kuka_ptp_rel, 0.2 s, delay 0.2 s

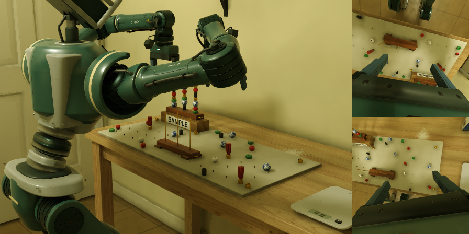R joints 140 72 -113 128 -81 75 36, 409 -249 302, 47 17 -87, 35 -94 0, 110. L joints 112 25 -90 100 -69 96 -105, 412 60 274, 0 0 -100, 0 100 0, 110. Torso joints 324. Base. Camera -619 -1265 590, 61 75 -26, 77 -63 -1

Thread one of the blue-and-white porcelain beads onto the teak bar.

R: PTP_REL {A1 -1.41, A2 -1.29, A3 -0.45, A4 -0.72, A5 -1.11, A6 -1.51, A7 0.44}
R: GRIP(70.0)
L: PTP_REL {A1 -0.61, A2 0.25, A3 -0.71, A4 -0.73, A5 -0.07, A6 -0.38, A7 2.36}
L: GRIP(70.0)
